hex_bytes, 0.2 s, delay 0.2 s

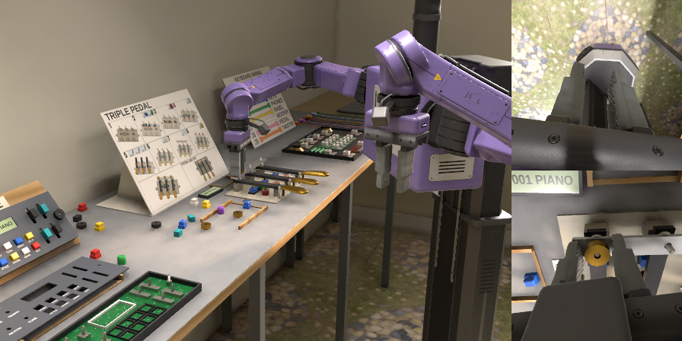R -53 530 1717, 0 100 0, 30 0 95, 33. L 235 332 1004, 0 100 0, -76 0 65, 27. Base. Camera 597, 0 30 96, 100 0 0

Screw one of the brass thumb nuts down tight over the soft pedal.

8008008007FF7FFB14E33800800800800800800B53800800800
